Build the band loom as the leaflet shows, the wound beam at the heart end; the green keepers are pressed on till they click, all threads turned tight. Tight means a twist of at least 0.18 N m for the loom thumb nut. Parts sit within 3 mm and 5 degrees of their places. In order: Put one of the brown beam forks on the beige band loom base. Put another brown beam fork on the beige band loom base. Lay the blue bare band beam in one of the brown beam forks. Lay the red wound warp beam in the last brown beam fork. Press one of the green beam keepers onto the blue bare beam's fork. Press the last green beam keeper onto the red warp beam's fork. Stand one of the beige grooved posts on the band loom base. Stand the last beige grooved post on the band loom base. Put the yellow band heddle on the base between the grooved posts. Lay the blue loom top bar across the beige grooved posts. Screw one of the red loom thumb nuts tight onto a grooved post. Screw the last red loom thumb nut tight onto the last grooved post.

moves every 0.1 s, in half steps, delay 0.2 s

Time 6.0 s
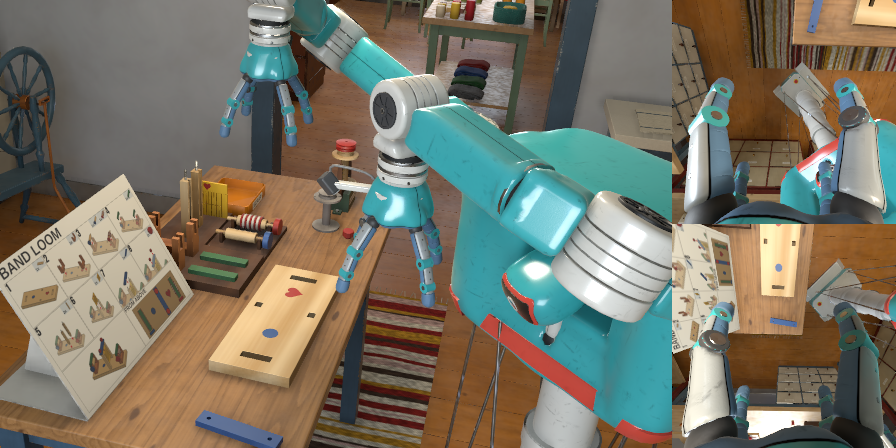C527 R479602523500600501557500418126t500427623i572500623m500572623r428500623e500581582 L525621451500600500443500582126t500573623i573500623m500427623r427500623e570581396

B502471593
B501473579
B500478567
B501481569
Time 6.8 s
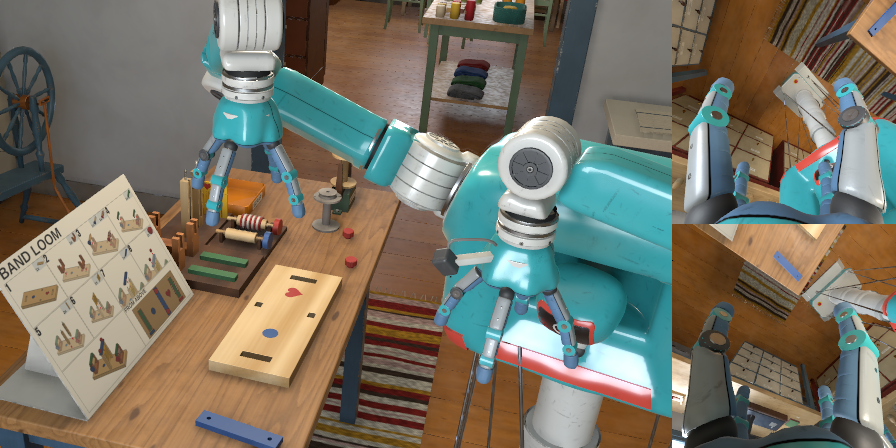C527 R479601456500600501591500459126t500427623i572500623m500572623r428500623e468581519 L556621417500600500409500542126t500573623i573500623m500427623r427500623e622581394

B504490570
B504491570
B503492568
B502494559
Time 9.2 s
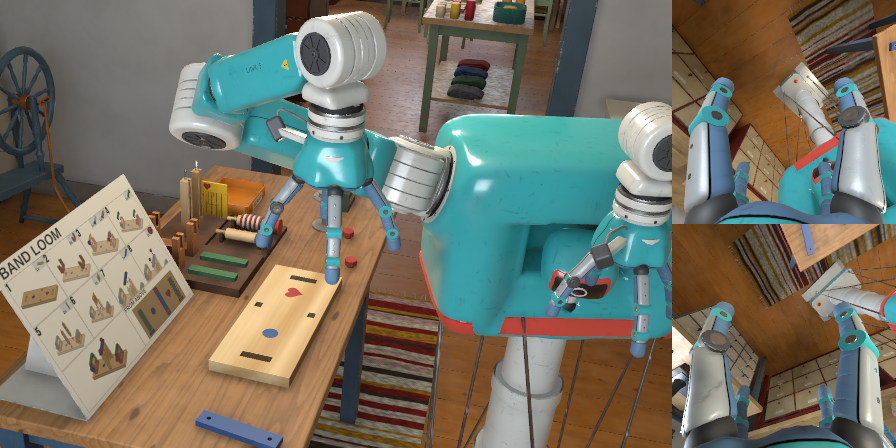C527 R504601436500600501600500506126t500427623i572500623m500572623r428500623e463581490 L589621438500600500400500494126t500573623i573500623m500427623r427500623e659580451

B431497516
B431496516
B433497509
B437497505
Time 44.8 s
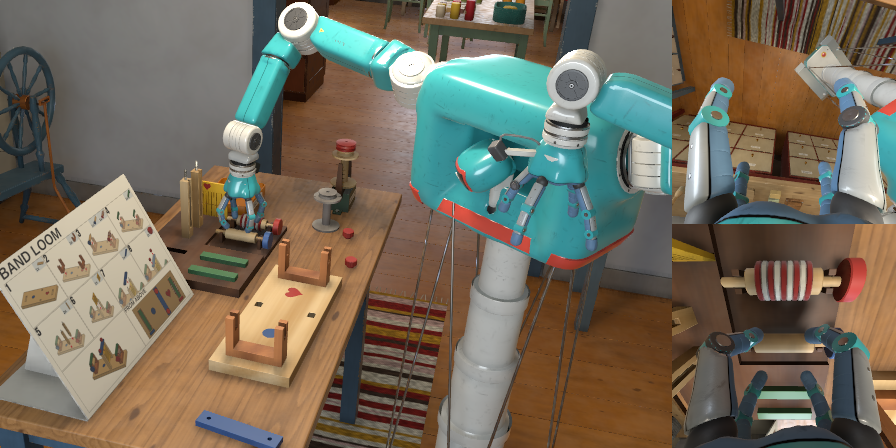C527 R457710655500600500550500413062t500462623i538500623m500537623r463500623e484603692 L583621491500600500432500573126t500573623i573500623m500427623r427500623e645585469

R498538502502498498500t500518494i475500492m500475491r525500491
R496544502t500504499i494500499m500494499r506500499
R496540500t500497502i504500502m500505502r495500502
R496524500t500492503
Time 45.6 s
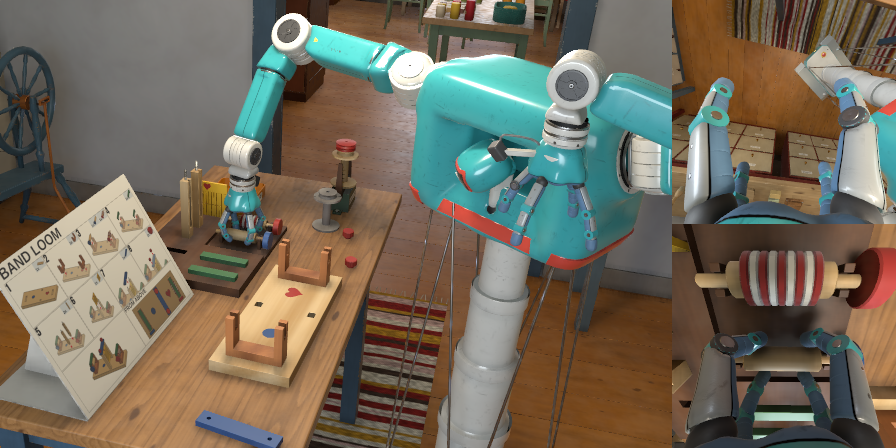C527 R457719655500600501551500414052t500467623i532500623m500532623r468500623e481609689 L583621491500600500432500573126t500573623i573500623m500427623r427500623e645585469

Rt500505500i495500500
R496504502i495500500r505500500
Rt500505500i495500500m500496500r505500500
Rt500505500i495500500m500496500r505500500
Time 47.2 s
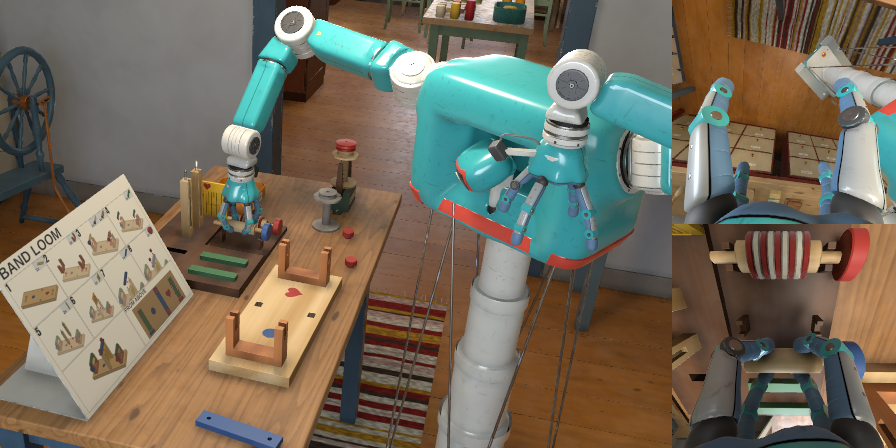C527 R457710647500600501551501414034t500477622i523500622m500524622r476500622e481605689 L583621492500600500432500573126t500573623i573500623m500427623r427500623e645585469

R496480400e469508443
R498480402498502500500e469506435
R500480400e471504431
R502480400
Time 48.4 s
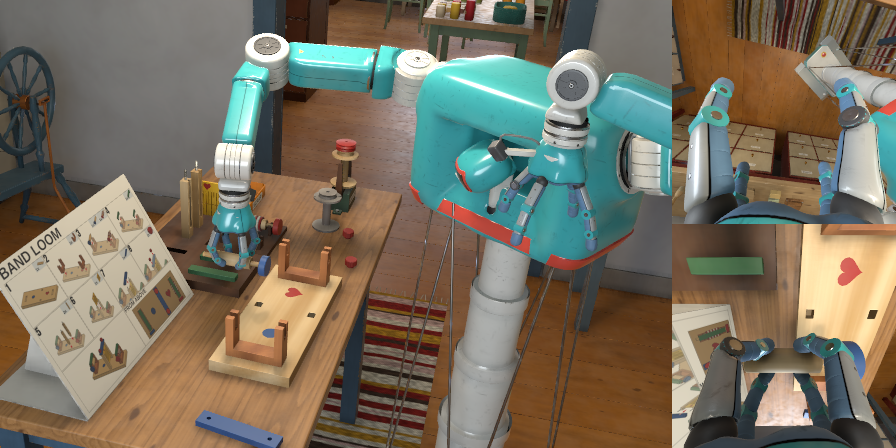C527 R461695581500600500550500414034t500477622i523500622m500524622r476500622e467612648 L583621491500600500432500573126t500573623i573500623m500427623r427500623e645585469

R534484407498502500500e514500402
R536486407
R536494411
R534504419
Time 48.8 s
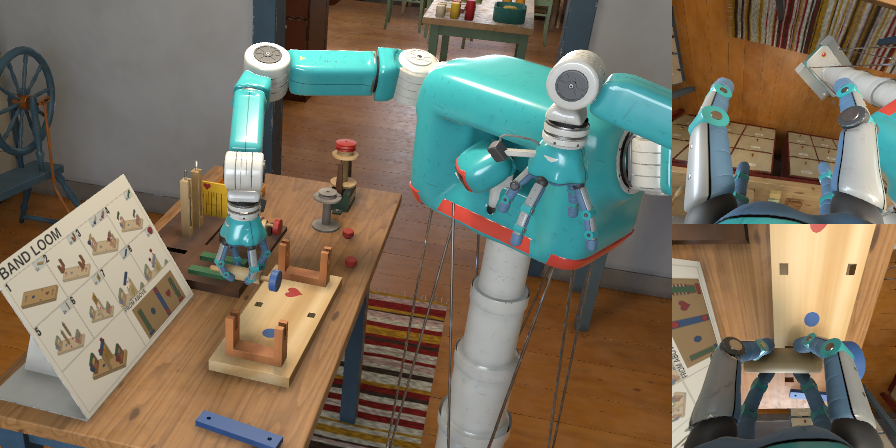C527 R468691560500600500550500413034t500477622i523500622m500524622r476500622e468612630 L583621491500600500432500573126t500573623i573500623m500427623r427500623e645586469

R527514441
R517516462
R506516484
R500514496
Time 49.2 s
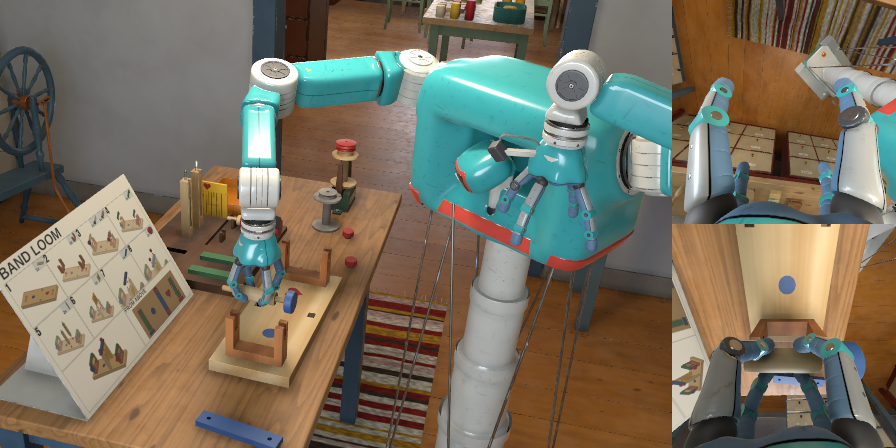C527 R476691543500600500549500413034t500477622i523500622m500524622r476500622e473616614 L582621491500600500432500573126t500573623i573500623m500427623r427500623e645586469

R496512502
R496510502
R498508502
R498506500
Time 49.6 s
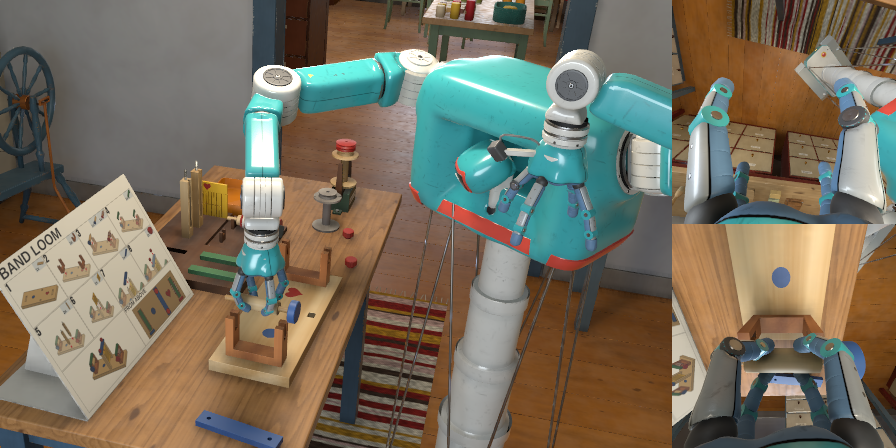C527 R477694541500600500549500413034t500477622i523500622m500524622r476500622e474618611 L582621491500600500432500573126t500573623i573500623m500427623r427500623e645586469

hold
R498504502i481499491r519499491
hold
hold
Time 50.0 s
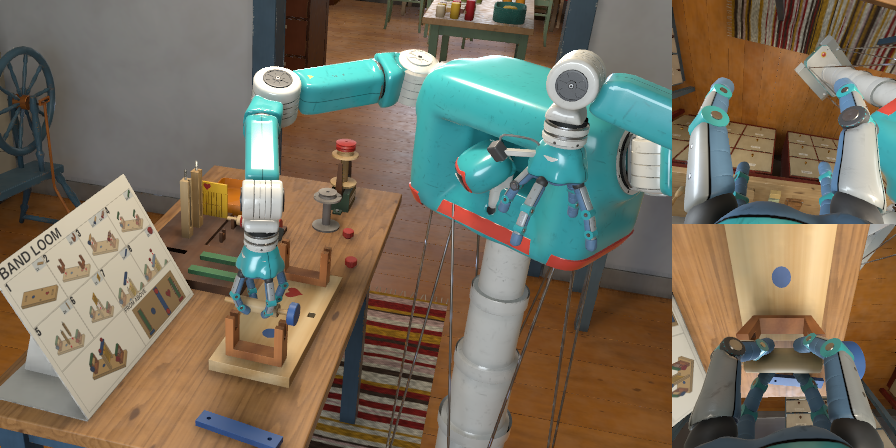C527 R477695540500600500549500413034t500477622i523500622m500524622r476500622e474618611 L582621491500600500432500573126t500573623i573500623m500427623r427500623e645586469

hold
R494510502500498498500i480499491r520499491
R492520504502498494500
R494524504
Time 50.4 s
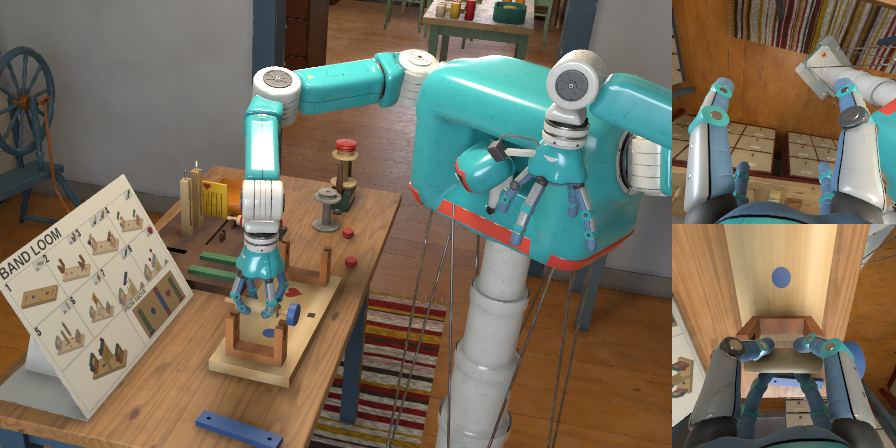C527 R477695541500600500550500413034t500477622i523500622m500524622r476500622e474618611 L582621491500600500432500573126t500573623i573500623m500427623r427500623e645586469

R496520502i481499491r520499491
R498518500i481499491r520499491
R498516500i481499491r520499491e510502482
R498514502i481499491r520499491e510496478
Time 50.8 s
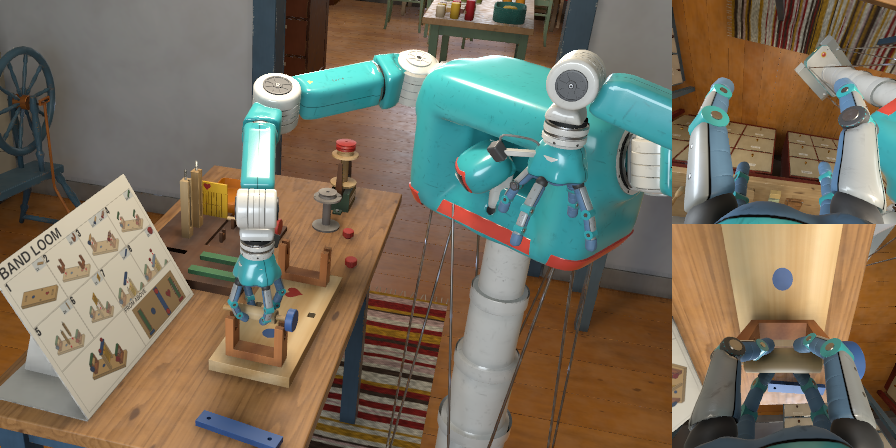C527 R476699541503600501550499414034t500477622i523500622m500524622r476500622e475621611 L582621491500600500432500573126t500573623i573500623m500427623r427500623e645586469

R498512502i481499491r520499491e510498480
R498510500i481499491r520499491e508506486
Ri481499491r520499491e508504484
Ri481499491r520499491
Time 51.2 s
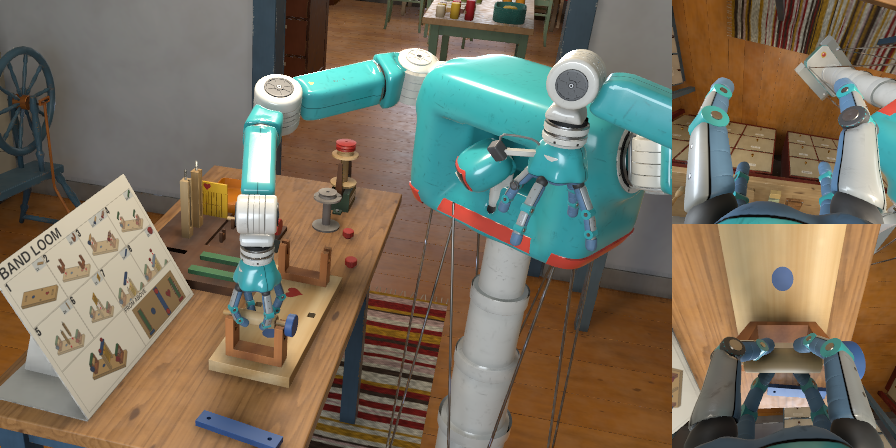C527 R476702541503600501550499414034t500477622i523500622m500524622r476500622e476622610 L582621491500600500432500573126t500573623i573500623m500427623r427500623e645585469

Ri481499491r520499491
Ri481499491r520499491
Ri481498491r520499491
R498510502i481498491r519498491
R498528502i481498491r519498491
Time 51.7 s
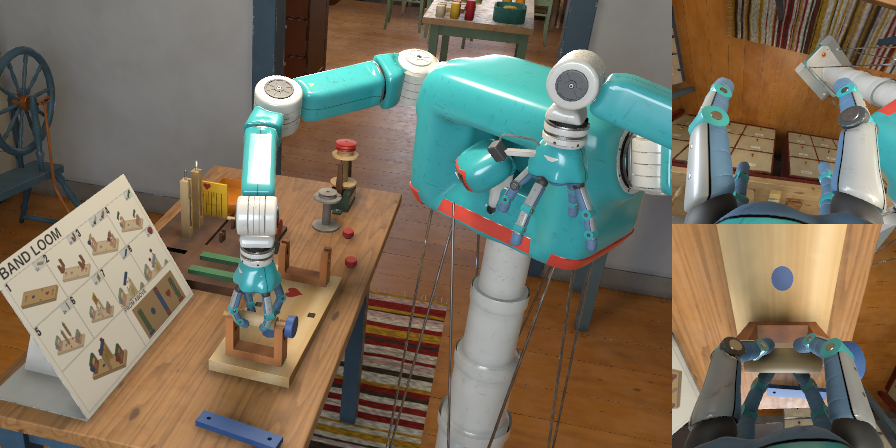C527 R476702541503600501550499414034t500477622i523500622m500524622r476500622e476622610 L582621491500600500432500573126t500573623i573500623m500427623r427500623e645585469

R498538502i481498491r520498491
R498532502i481498491r520498491
R498520500i481498491r520498491
R498510500i481498491r520498491
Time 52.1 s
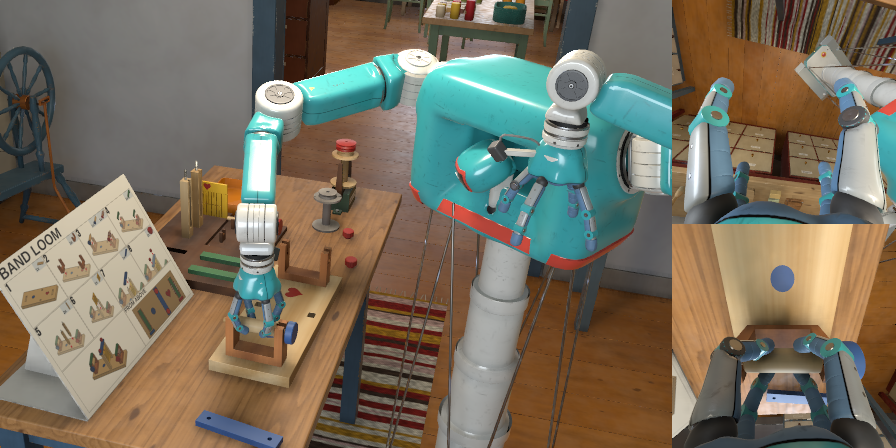C527 R476707541503600501550499414034t500477622i523500622m500524622r476500622e476625609 L582621491500600500432500573126t500573623i573500623m500427623r427500623e645585469

Ri481498491m500480490r519498491
Ri481498491r520498491
Ri481498491r520498491
Rt500507497i490499496m500489496r510499496
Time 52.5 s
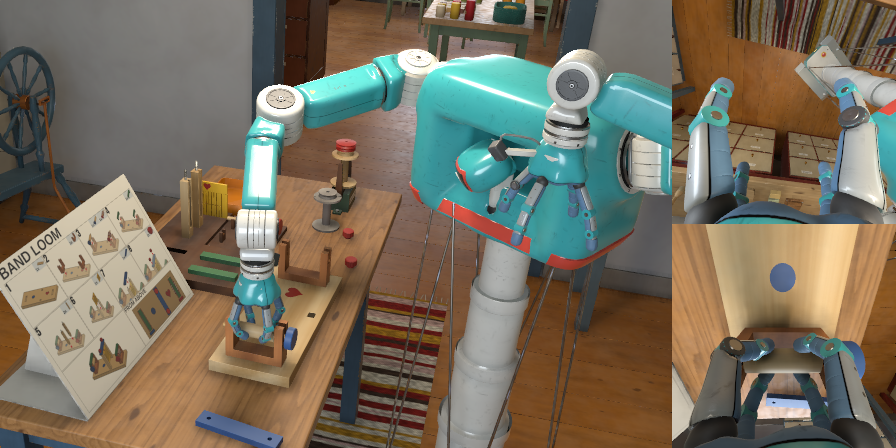C527 R476709541502600501550499413034t500477622i523500622m500524622r476500622e477627609 L583621491500600500432500573126t500573623i573500623m500427623r427500623e645585469

Rt500501500i499500500m500500501r500500501
Rt500499500i501500500m500501500r499500500
Rt500497500i502500500m500502500r498500500
Rt500496500i503500500m500503500r497500500
Rt500492500i509500500m500508500r492500500
Rt500486500i517500500m500516500r485500500
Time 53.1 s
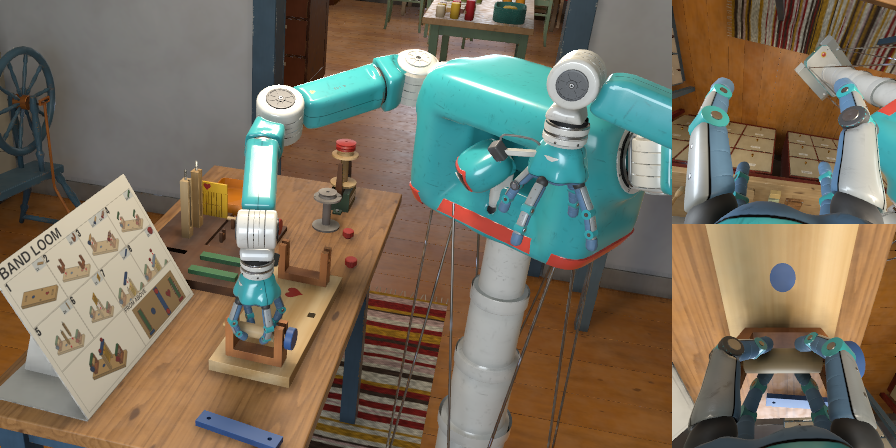C527 R476709541502600501550499413038t500475622i525500623m500526623r474500623e477627609 L583621491500600500432500573126t500573623i573500623m500427623r427500623e645585469

Ri514500500m500512500r488500500
R498502502t500492500i509500500
Ri503500500
R498494502
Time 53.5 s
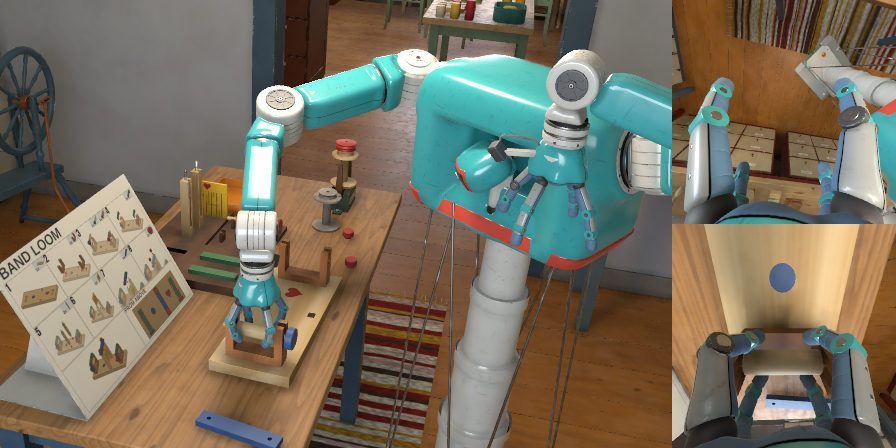C527 R476709541503600501550499413063t500462623i538500623m500538623r463500623e477627609 L583621491500600500432500573126t500573623i573500623m500427623r427500623e645585469

R498482500t500500501
R498462502
R496442508
R493438532
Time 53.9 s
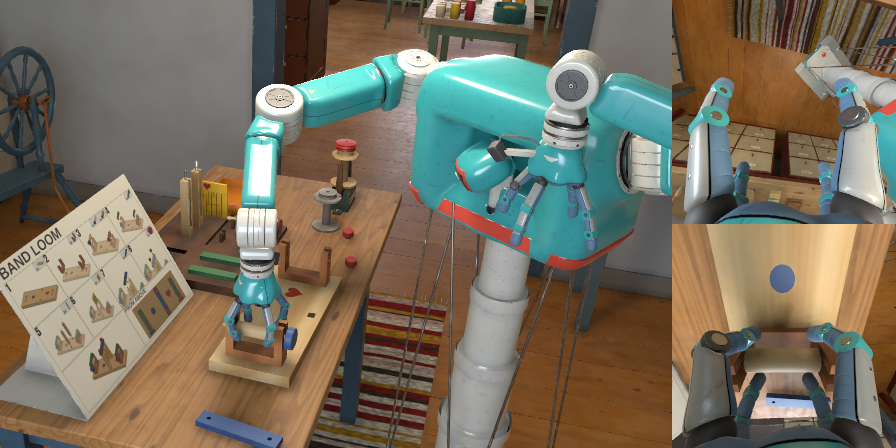C527 R476708541503600501550499414068t500459623i541500623m500540623r460500623e476626609 L582621491500600500432500573126t500573623i573500623m500427623r427500623e645585469

R491452568e475450551
R486470596
R484484608500500500500
R486494610
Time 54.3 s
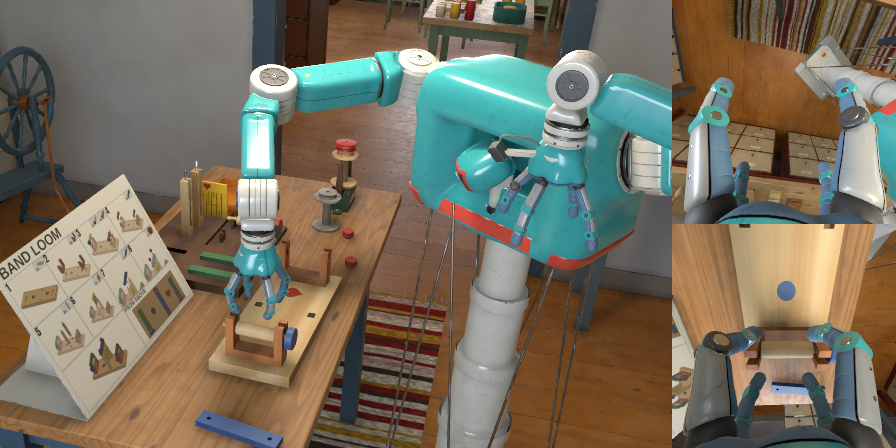C527 R476695548502600501550499414068t500460623i541500623m500540623r460500623e472617618 L582621491500600500432500573126t500573623i573500623m500427623r427500623e645585469

R486498606
R484502606
R484504606500500500500
R484502608e508474580
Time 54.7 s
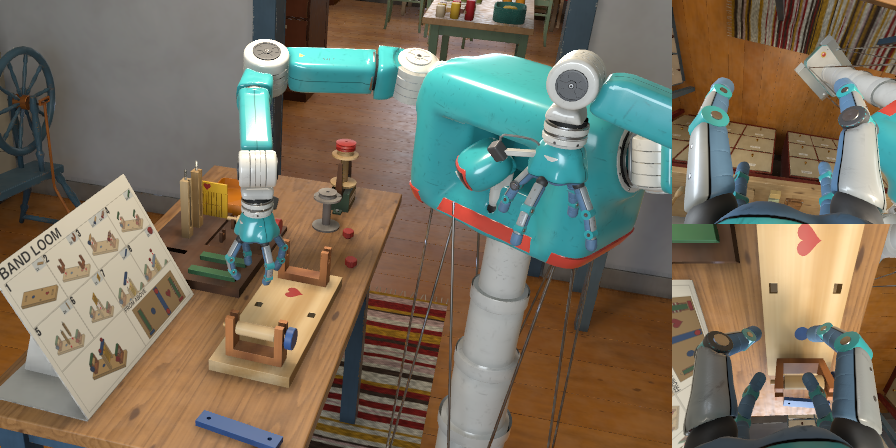C527 R473692572502600500550499414068t500460623i541500623m500540623r460500623e467611640 L583621491500600500432500573126t500573623i573500623m500427623r427500623e645585469

R486502610e514472576
R486502608
R484502606
R484506604
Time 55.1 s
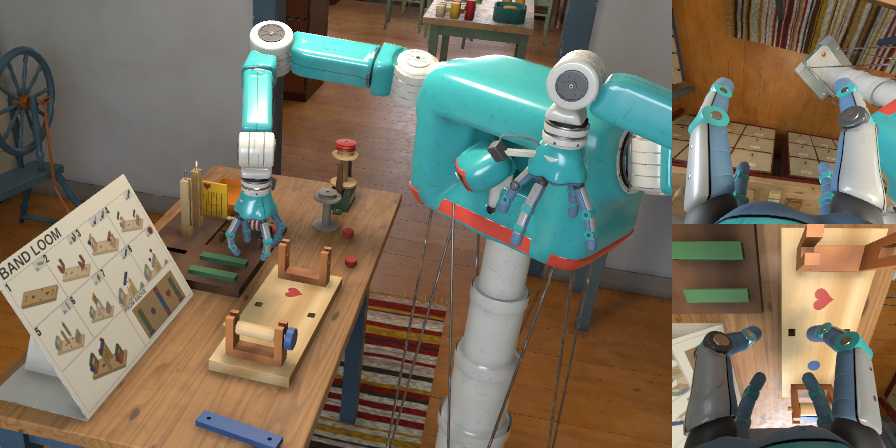C527 R470692595501600500550499414068t500460623i541500623m500540623r460500623e469607662 L583621491500600500432500573126t500573623i573500623m500427623r427500623e645586469

R484514600
R486520594
R486524588500500500500
R486526584
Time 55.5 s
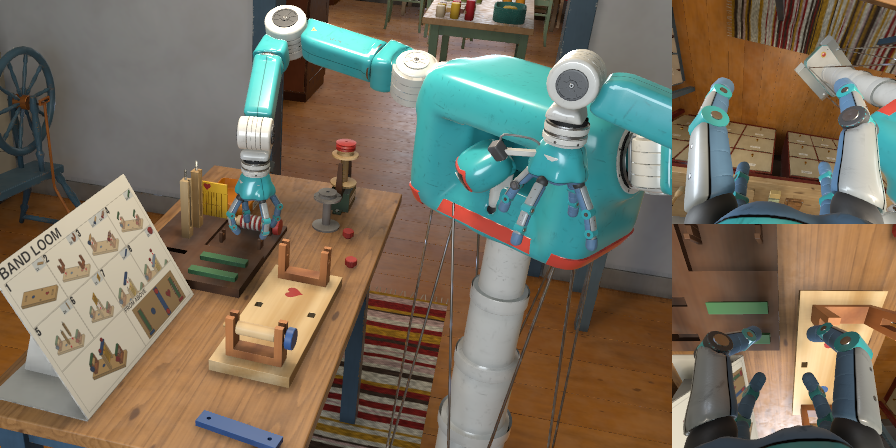C527 R468693618501600500550499414068t500460623i541500623m500540623r460500623e477602680 L583621491500600500432500573126t500573623i573500623m500427623r427500623e645585469

R486528584
R486528584
R486528584
R486528584
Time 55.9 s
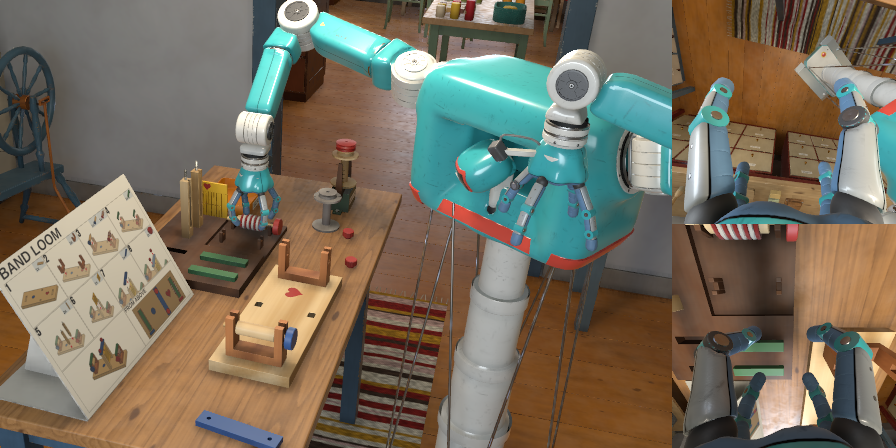C527 R466698637501600500550499414068t500460623i541500623m500540623r460500623e484600691 L583621491500600500432500573126t500573623i573500623m500427623r427500623e645585469

R486528584500500502500
R486528584
R486526584
R486524576
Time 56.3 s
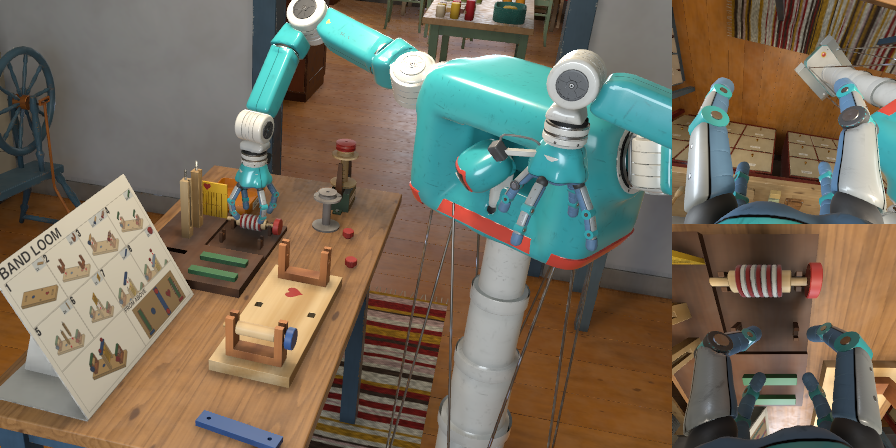C527 R464704655500600500550500414068t500460623i541500623m500540623r460500623e489598696 L583621491500600500432500573126t500573623i573500623m500427623r427500623e645586469

R489518556
R491512536
R494508518
R494506508
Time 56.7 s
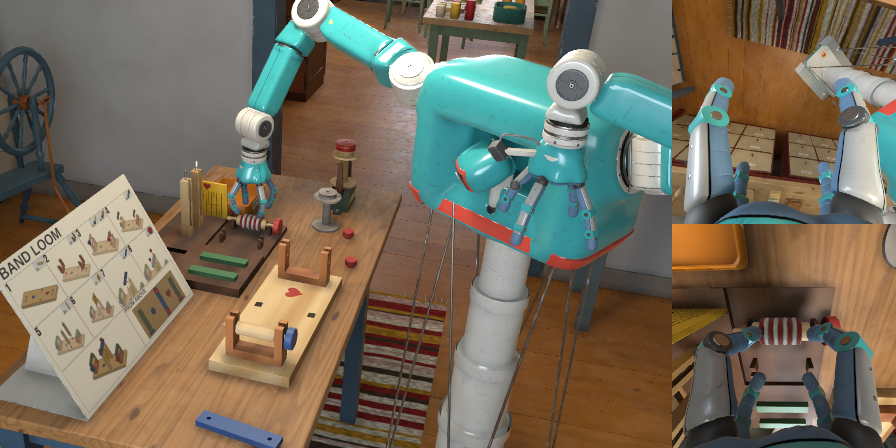C527 R462708671500600500550500413068t500460623i541500623m500540623r460500623e491597699 L583621491500600500432500573126t500573623i573500623m500427623r427500623e645586469

R496504504
hold
hold
hold
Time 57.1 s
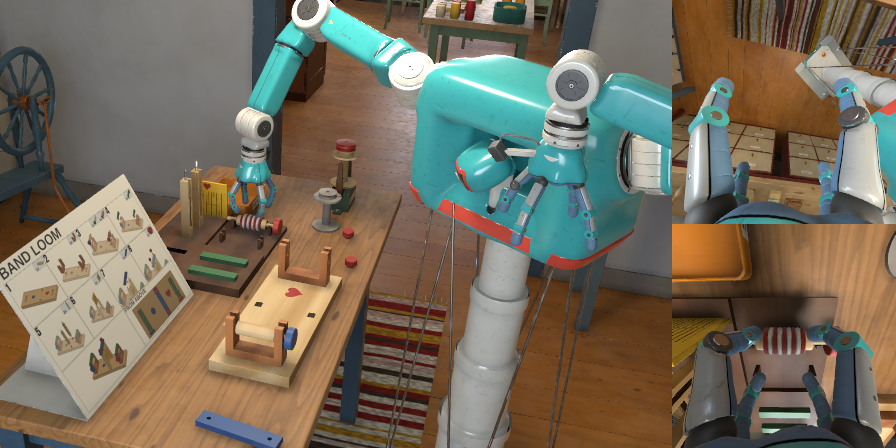C527 R462709673500600500550500414068t500460623i541500623m500540623r460500623e492597699 L583621491500600500432500573126t500573623i573500623m500427623r427500623e645586469

R494518502502500498500
R494532502
R496538502
R496536504500500498500
R496534504
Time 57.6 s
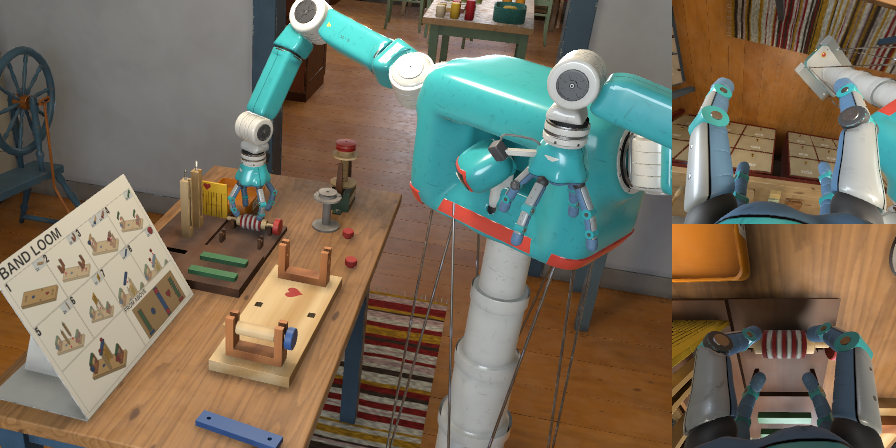C527 R462712673500600501550500413068t500460623i541500623m500540623r460500623e490599698 L583621491500600500432500573126t500573623i573500623m500427623r427500623e645586469

R496530502
R494518502
hold
hold
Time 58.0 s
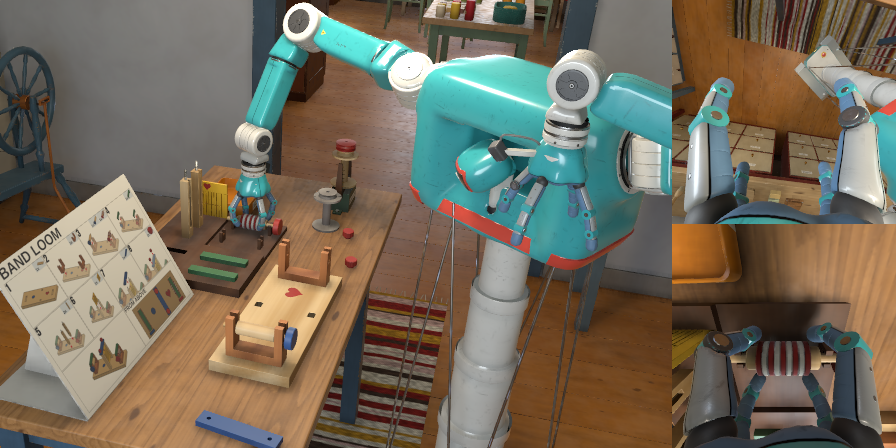C527 R462719673501600501550500413068t500460623i541500623m500540623r460500623e487604696 L583621491500600500432500573126t500573623i573500623m500427623r427500623e645586469

Rt500505500i496500501m500496501r504500501
Ri490500501m500495501
Rt500505499i495500500m500495500r505500500
Rt500506500i495500500m500495500r505500500
Rt500505500i496500500m500494500r505500500
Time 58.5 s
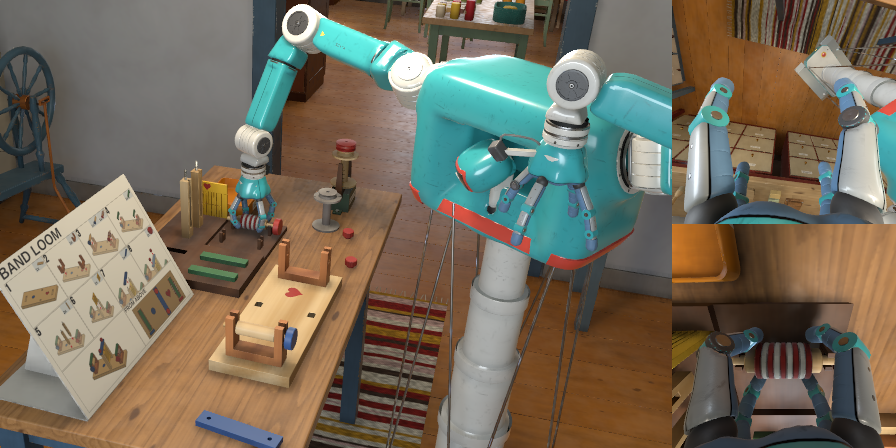C527 R462719673501600501550500413062t500463624i538500623m500538623r462500623e487604695 L583621491500600500432500573126t500573623i573500623m500427623r427500623e645586469

Rt500502500i499500500m500497500r502500500
Rt500508497i486500496m500487496r513500496
Rt500516494i474500490m500476491r525500491
Rt500522490i467500484m500468485r533500485
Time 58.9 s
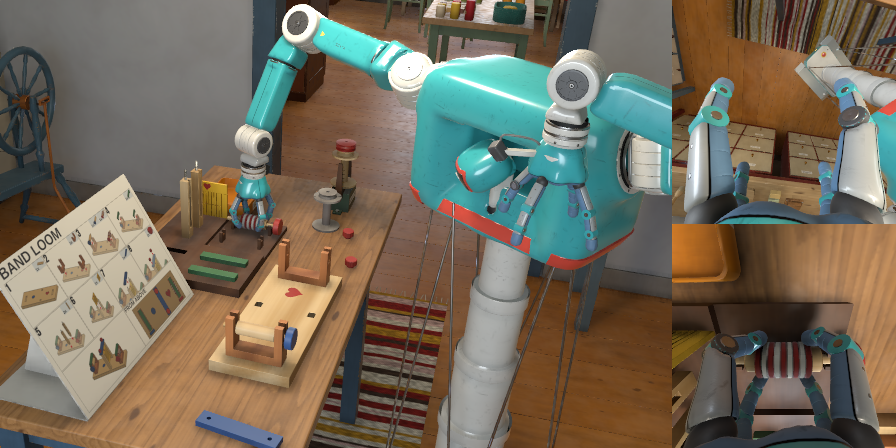C527 R462719673501600501550500413053t500467623i533500623m500534623r466500623e487604695 L583621491500600500432500573126t500573623i573500623m500427623r427500623e645586469

R494492502t500521491r531500486
R496478500i470500486m500470487
R504464490m500471487r529500487
R513454474t500519492
R525454449
